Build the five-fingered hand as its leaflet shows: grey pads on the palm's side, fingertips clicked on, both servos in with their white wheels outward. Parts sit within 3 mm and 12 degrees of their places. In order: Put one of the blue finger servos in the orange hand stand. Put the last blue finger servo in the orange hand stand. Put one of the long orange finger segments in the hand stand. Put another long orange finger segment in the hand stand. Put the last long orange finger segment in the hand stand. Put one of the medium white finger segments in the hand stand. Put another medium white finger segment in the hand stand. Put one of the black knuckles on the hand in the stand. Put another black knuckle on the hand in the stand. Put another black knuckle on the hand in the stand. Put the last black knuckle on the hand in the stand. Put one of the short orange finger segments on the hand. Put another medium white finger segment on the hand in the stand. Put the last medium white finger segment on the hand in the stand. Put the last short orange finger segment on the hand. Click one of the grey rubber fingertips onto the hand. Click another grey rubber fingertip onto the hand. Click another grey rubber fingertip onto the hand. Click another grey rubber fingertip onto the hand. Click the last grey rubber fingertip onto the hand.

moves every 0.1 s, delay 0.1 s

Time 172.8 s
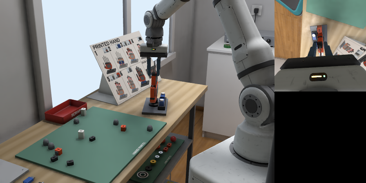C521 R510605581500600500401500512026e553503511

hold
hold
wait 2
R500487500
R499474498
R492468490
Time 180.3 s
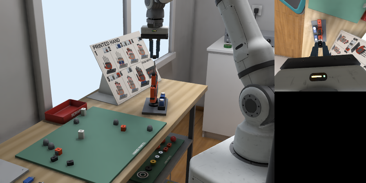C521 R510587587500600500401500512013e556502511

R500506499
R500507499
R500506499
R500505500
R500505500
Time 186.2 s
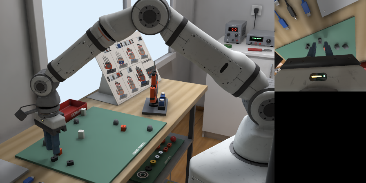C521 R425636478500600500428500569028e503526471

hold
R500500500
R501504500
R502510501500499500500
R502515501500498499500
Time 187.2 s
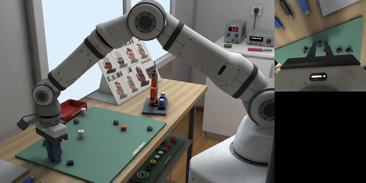C521 R426644479501600500426500568028e500530471

hold
R500499500500500500472
hold
hold
hold
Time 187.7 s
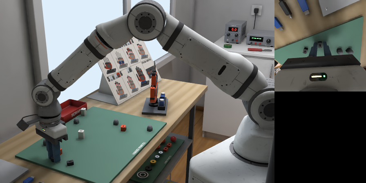C521 R426644479501600500426500568014e500530471

hold
hold
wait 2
R501487501
R502472503
R507460511
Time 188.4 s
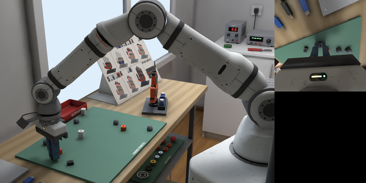C521 R426638479500600500426500568013e502527471

R512457520500499500500
R518462530500498500500
R523470537500497500500
R527477542500496500500
R528481544500496499500
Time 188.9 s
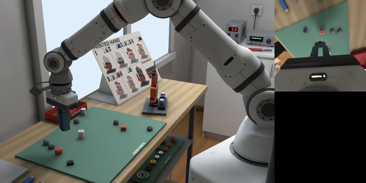C521 R436620496499600500423500564013e514514479

R529484545500496499500
R529486545500495500500
R529486545500495500500
R529485544500496500500
R528485545500497499500
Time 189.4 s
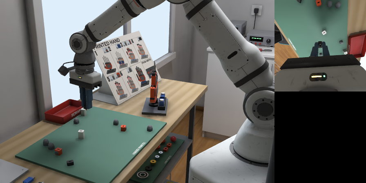C521 R450613518500600499419500558013e523508487

R528484545501497499500
R528484545501495500500
R528483544500493500500
R528483544500491500500
R528483544500490500500
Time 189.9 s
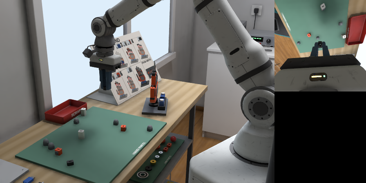C521 R465604542500600499413500550013e533505495

R528482544500490499500
R528482545500490499500
R528483544501491500500
R529483544501491500500
R530483543500491500500
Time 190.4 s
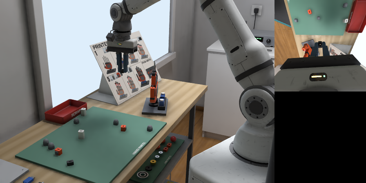C521 R479595566500600500406500534013e541504504

R532486543500491500500
R535489541500491500500
R538492537500491500500
R541499531501492500500
R542504523501494499500
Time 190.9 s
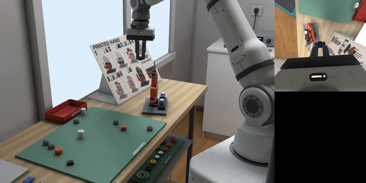C521 R500589590499600500401500516013e550506515

R535506513500497499500
R524506506
R512504501
R504501500
hold
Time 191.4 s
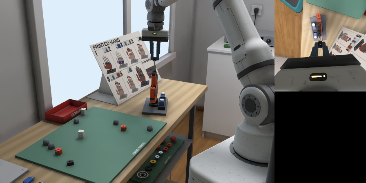C521 R511591593500600500401500513013e554505516

hold
R500503500500499500500
R501505499
R501507499
R500506500
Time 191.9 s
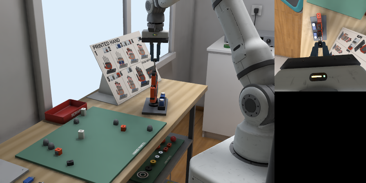C521 R511593593500600500401500512013e554506516

R500505500
R500505500
hold
R500501500
hold
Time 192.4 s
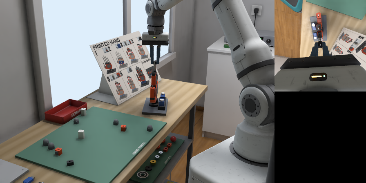C521 R511596593500600500401500512013e554506517

hold
R500506500
R500514500
R500524500
R500529500
R500522500
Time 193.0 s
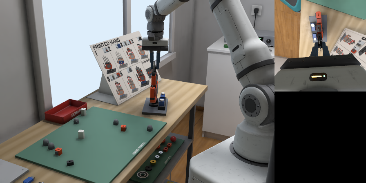C521 R511603593501600499401501512013e553508518

R500510500
R501503500501500501500
hold
hold
hold
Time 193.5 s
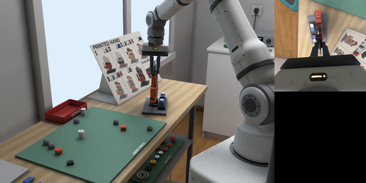C521 R511607593499600500401499512013e552509520

R500502499499500499514
R500502500499500499509
R500501500500500500500
hold
hold
hold
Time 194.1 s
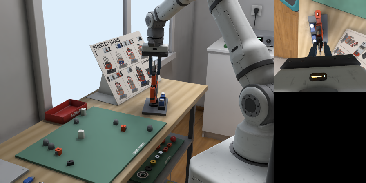C521 R511607593500600500401500512022e552509520

hold
hold
R500486500
R499472499
R496460493
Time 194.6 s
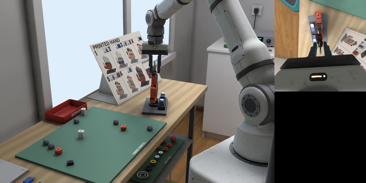C521 R511604593500600500401500512022e553508519

R492458485500501500506
R483468472500503500500
R476483460500505500500
R472495453500508500500
R471502453500511500500
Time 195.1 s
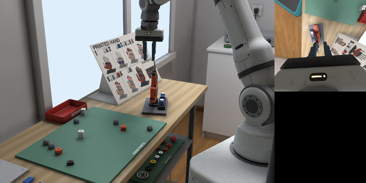C521 R502588577500600501402500520022e553499505

R472506453499513500500
R472509453499513500500
R472512454500513500500
R472513454500514500500
R473514454499514500500
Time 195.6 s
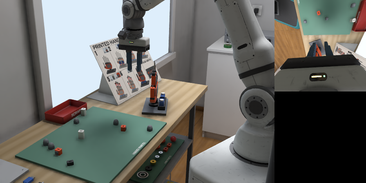C521 R487594551500600501410500543028e549496494

R473516454499514500500
R473517455500514500500
R472518455500514501500
R473518455500513501500
R474519456500513500500
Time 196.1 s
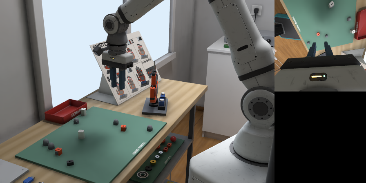C521 R472603527500600500424500565028e542497487

R474520456500514500500
R473521456499514501500
R474521457499514501500
R474522457500514500500
R474523457500514500500
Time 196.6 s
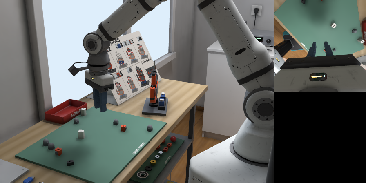C521 R458614503501600500443500582028e530502480

R474524457500513501500
R474525458500513501500
R475526459500512500500
R476527461499508500500
R478527464499505501500
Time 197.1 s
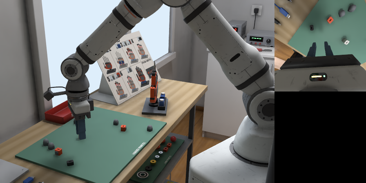C521 R445628481501600500462500593028e516511472

R484523474500503501500
R491518484
R496510493
hold
hold
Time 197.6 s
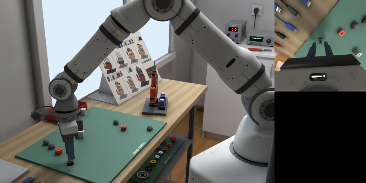C521 R440636472500600500465500593028e510517468

hold
hold
R500506500
R500512500500499500500
R500515500
R500514500
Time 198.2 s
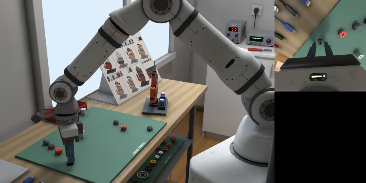C521 R440641473500600500464500593028e508519468

R500510500
R500506500
hold
hold
R500500500500500500472
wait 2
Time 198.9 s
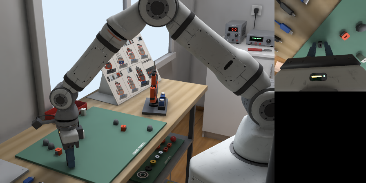C521 R440644473500600500464500593028e507521468

hold
hold
hold
hold
hold
R502488503
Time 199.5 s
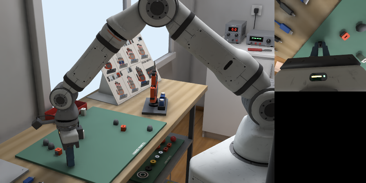C521 R440644473500600500464500593013e507521468

R504476508
R509468520500499500500
R514467532500498500500
R518468540500495500500
R520471544500493500500
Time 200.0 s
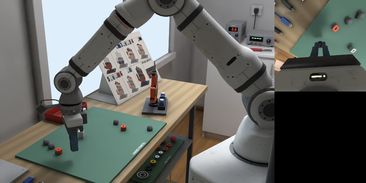C521 R444630483499600500461500592013e517511474

R522476546500492499500
R522480547500491499500
R523483547500491499500
R523485548500492500500
R524486549500491500500
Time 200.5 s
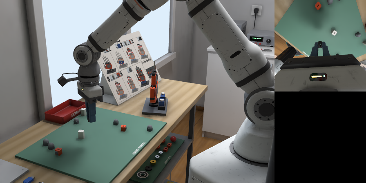C521 R456618508500600499447500585013e528505484

R524488549501491500500
R523489549501490500500
R523490550500488500500
R523490550500487500500
R523490550500486499500
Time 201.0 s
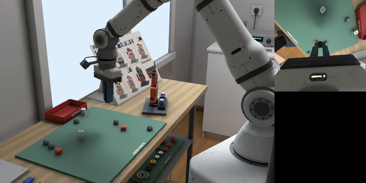C521 R467613532500600499434500575013e534503493

R522490550501484499500
R522490550501482500500
R521489549500481500500
R520488548500481500500
R518489546500481500500
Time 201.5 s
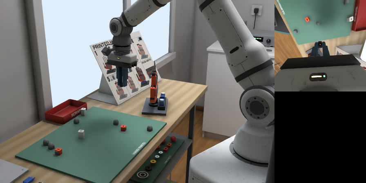C521 R479607559500600500414500551013e539505504

R518488545501481500500
R520488547501483500500
R523488548500485500500
R528489546500489500500
R532489542500492500500
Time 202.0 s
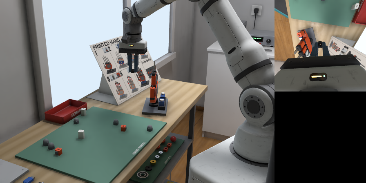C521 R489601585500600500402500521013e543511516

R539491532
R542493522501498500500
R537495509
R527496502
R513499499
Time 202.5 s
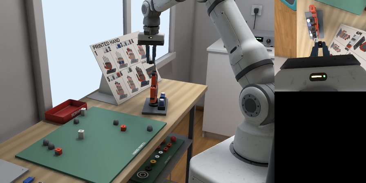C521 R510596600499600500401499513013e553510522

R504500500
hold
hold
R500502499
R500505499500499500500
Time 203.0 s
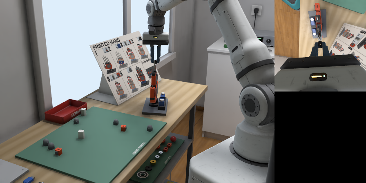C521 R512597600500600500401500513013e553510521

R500507499
R500506499
R500505500
R500505500
hold
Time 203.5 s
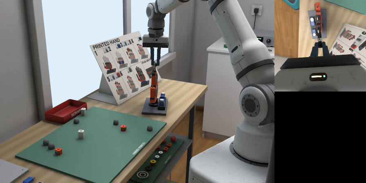C521 R512600600500600500401500512013e553510522

hold
hold
R500506500
R500514500
R500519500
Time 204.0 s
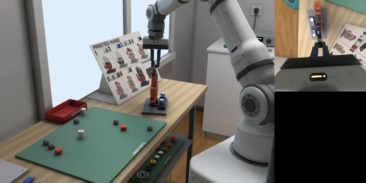C521 R512602600500600500401500512013e553511522

R500519500
R500513499
R500507500
hold
hold
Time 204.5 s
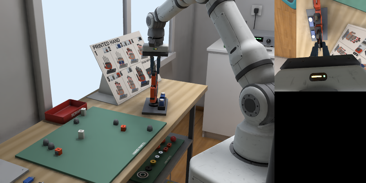C521 R512609600500600500401500512013e552513524

R500501500499500500514
R500501500499500500509
hold
hold
hold
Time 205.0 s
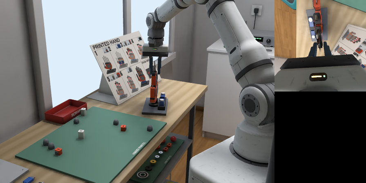C521 R512609600500600499401500512022e552513525

hold
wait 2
R500488499
R500475499
R500469497
R499471492500500500512
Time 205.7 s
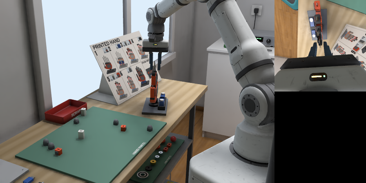C521 R512603599500600500401500512022e552512523

R497475478
R495478463
R494485453
R492495451
R489506451
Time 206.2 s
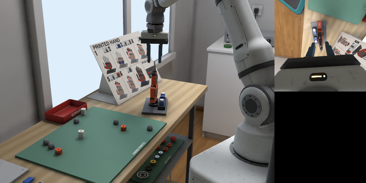C521 R510592583500600500401500512034e555502511

R487515453
R484523457
R480529462500500500500
R477533466
R476535468
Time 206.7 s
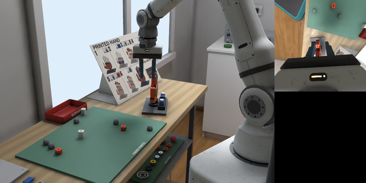C521 R500605558500600500401500512034e552497499

R476535469
R476534469
R476534468
R476534468
R477533469
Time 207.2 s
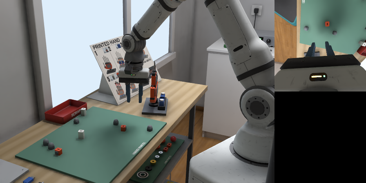C521 R487624541500600500401500512034e540502498

R479531472
R484524479
R489517486
R495508493
R498502498
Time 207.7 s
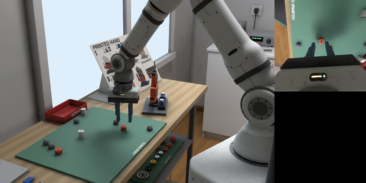C521 R480635530500600500401500512034e531507497

R500500500
hold
R500501500
R500506501
R500512503500501500500
R500515502
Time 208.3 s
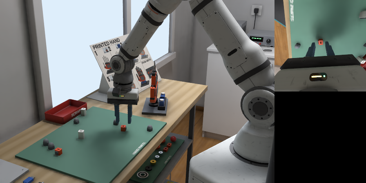C521 R480637531500600500401500512034e530508498

R500514501
R500511500
R500506500
hold
hold
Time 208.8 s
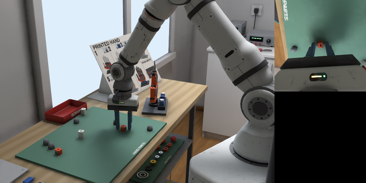C521 R480643531500600500401500513034e528511500

R500500500500500500466
hold
hold
hold
hold
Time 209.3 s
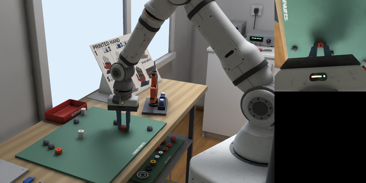C521 R480643531500600500401500513020e527511500

hold
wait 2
R501486502
R503472505
R509460513
R514456521
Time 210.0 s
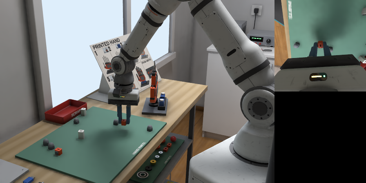C521 R481635533500600500401500513020e531508499

R517455528
R519457530
R521460533
R522462534
R522463536
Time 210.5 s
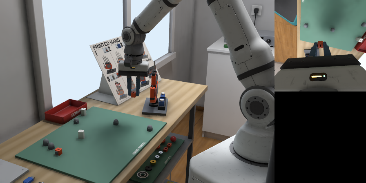C521 R490612549499600500401500513020e545499498

R523464537
R524467538
R525469539
R525473540
R524478538
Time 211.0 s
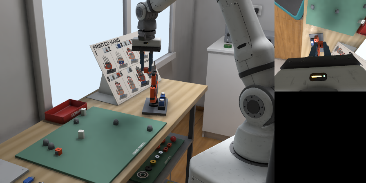C521 R504593571500600500401500513020e555498503

R519490529
R512501519
R505504509
hold
R501500500
